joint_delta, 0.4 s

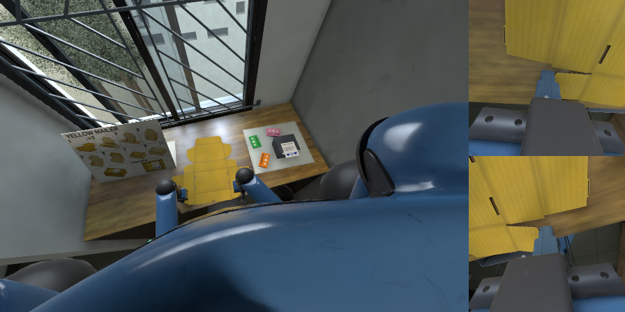R joints -24 -22 114 0 -92 34, 281 -127 24, 0 0 -100, -17 -99 0, 0. L joints -7 -15 107 0 -92 -3, 335 185 12, 0 0 -100, -17 -99 0, 0. Torso joints 709. Base. Camera 89 -19 864, 42 -14 -89, -31 -95 0

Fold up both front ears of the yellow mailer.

R402554507509445600500 L499500500502500501501 B500500500
